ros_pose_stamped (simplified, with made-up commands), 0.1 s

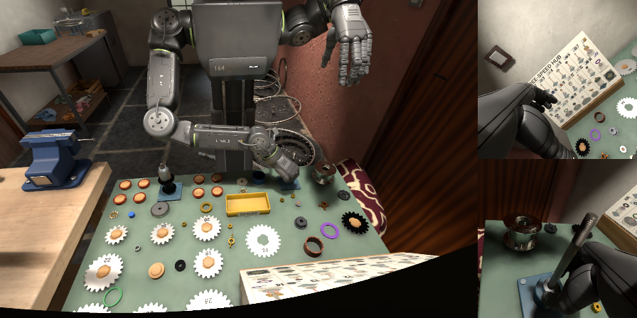R 369 156 842, -24 25 -94, 71 70 0, 9, tips 14 23 104, 13 52 105, 6 37 55, -8 36 49, -18 35 44. L 444 168 1235, 0 0 -100, -100 0 0, 81, tips 13 10 103, 18 -89 104, 3 -90 105, -11 -90 102, -24 -88 86. Base. Camera 886 -87 1404, -74 9 -66, 12 99 0
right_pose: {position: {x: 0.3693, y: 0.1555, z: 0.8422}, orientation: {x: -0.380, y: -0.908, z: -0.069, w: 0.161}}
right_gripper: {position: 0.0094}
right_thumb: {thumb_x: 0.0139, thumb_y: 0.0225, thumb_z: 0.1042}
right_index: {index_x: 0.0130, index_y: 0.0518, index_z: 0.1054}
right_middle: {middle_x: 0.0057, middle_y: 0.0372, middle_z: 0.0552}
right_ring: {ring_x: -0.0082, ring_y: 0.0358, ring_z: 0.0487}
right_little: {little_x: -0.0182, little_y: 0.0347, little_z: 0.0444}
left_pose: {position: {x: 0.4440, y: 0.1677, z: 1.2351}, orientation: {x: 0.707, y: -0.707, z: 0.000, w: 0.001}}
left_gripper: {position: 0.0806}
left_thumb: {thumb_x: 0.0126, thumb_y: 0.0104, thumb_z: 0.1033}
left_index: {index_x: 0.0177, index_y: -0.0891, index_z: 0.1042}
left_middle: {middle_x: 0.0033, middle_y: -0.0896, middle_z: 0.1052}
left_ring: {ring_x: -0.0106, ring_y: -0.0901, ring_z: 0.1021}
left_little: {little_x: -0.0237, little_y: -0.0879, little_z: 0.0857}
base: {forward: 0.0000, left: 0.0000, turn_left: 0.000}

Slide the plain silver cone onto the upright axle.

right_pose: {position: {x: 0.3693, y: 0.1560, z: 0.8415}, orientation: {x: -0.380, y: -0.908, z: -0.067, w: 0.161}}
right_gripper: {position: 0.0000}
right_thumb: {thumb_x: 0.0139, thumb_y: 0.0265, thumb_z: 0.1032}
right_index: {index_x: 0.0140, index_y: 0.0478, index_z: 0.1044}
right_middle: {middle_x: 0.0056, middle_y: 0.0372, middle_z: 0.0546}
right_ring: {ring_x: -0.0082, ring_y: 0.0358, ring_z: 0.0477}
right_little: {little_x: -0.0181, little_y: 0.0347, little_z: 0.0429}
left_pose: {position: {x: 0.4442, y: 0.1679, z: 1.2350}, orientation: {x: 0.707, y: -0.707, z: 0.000, w: 0.001}}
base: {forward: 0.0001, left: 0.0000, turn_left: 0.000}
